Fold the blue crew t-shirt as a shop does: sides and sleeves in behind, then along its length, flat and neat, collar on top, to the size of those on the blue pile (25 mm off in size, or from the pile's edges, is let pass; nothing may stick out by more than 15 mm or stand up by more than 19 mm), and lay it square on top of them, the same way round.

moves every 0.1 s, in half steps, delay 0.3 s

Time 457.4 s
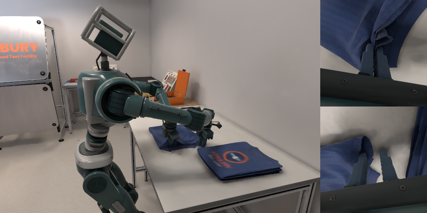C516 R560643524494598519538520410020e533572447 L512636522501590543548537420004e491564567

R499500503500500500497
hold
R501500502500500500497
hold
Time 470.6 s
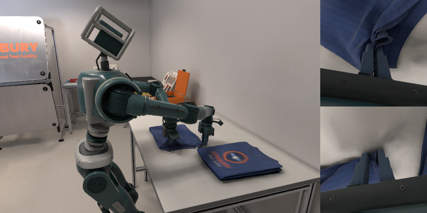C516 R565642531497600508529508405017e530570463 L512636522501590543548537420004e491564567

R500504500498500501497
hold
R499504498499500498497
R501504497
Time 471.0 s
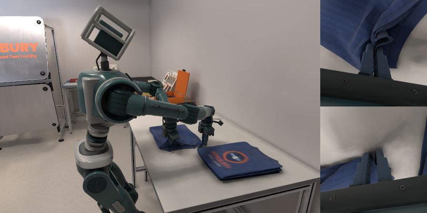C516 R565642531497600508529509405012e530571463 L512636522501590543548537420004e491564567

hold
hold
R500504500
hold
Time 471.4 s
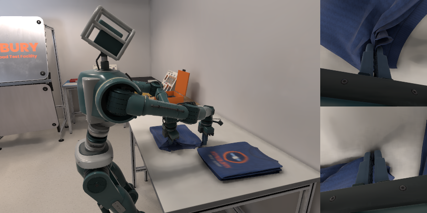C516 R565642531498600508529508405006e530570463 L512636522501590543548537420004e491564567

R500506500
R499506503
hold
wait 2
R498506501
